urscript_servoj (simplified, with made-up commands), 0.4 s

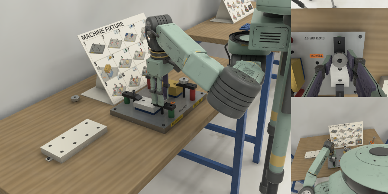R joints -93 100 63 137 63 100 148, 494 107 89, 0 0 -100, 30 95 0, 34. Torso joints 609. Base. Camera 193 1017 581, 33 -83 -45, -94 -34 -6
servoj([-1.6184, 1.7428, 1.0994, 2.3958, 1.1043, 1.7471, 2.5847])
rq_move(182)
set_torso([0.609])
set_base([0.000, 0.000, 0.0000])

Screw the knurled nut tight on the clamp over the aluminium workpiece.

servoj([-1.6183, 1.7408, 1.1016, 2.3971, 1.1069, 1.7465, 2.5841])
rq_move(150)
set_base([0.000, 0.000, 0.0001])
